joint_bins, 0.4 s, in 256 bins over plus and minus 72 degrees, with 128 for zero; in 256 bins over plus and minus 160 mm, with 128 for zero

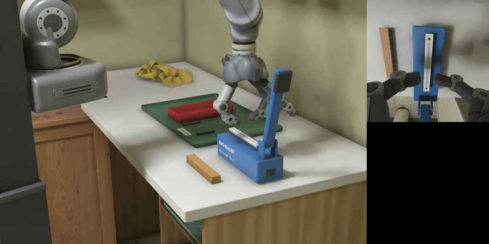R joints 17 31 -14 120 7 35 -37, 465 -225 120, 1 0 -100, 97 -26 1, 23, tips 0 -25 158, 30 124 157, 0 22 160, -30 124 157. Torso joints 878. Camera -497 -1236 590, 57 76 -32, 79 -61 -3

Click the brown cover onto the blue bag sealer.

127 128 128 127 127 129 128 39 128 128 128 128 128 128 128 128 128 128 128 128 128
